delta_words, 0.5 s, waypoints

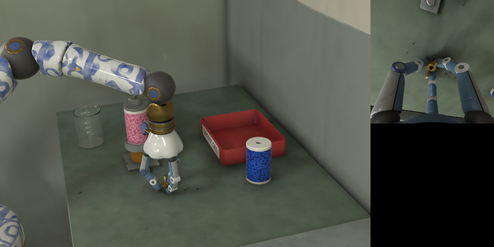R -82 692 1088, -1 100 0, 100 1 4, 18, tips 0 -19 146, 14 8 146, -14 8 146. Camera 706, -2 44 90, 100 5 0

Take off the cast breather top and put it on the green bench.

R up 20 tipaway 0 open 30t500486500i514507500m486508500
